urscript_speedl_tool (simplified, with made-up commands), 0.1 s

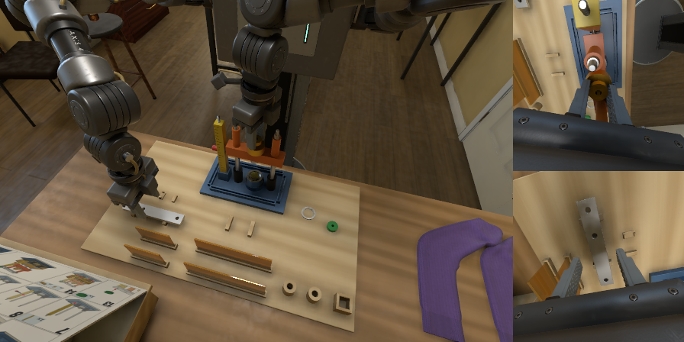R -255 569 328, 0 100 0, 27 0 96, 53. L 9 438 426, -1 100 1, 57 0 82, 27. Base. Camera 1442, 2 80 61, 100 -2 0

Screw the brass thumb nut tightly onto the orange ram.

right: speedl(in_tool([0.000, 0.000, 0.000, 0.00, 0.00, 0.00]), a=5)
right: rq_move(131)
left: speedl(in_tool([0.000, 0.000, 0.000, 0.00, 0.02, 2.26]), a=5)
left: rq_move(203)
set_base([0.000, 0.000, 0.00])
